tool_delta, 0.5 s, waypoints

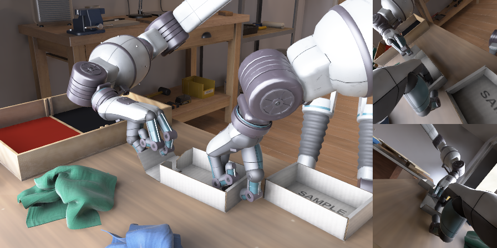R -58 383 731, 37 87 -32, 68 -49 -54, 4, tips 25 41 131, 27 74 132, 9 56 78. L 100 397 599, 14 97 -17, 62 -22 -75, 0, tips 25 -43 133, 28 -68 133, 8 -56 78. Camera 401, 0 38 93, 100 0 0

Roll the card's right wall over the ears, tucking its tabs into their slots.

R498496498499503495496t501508499i501493499m500500501 L501498509499501500500t501484493i502509495m500501502
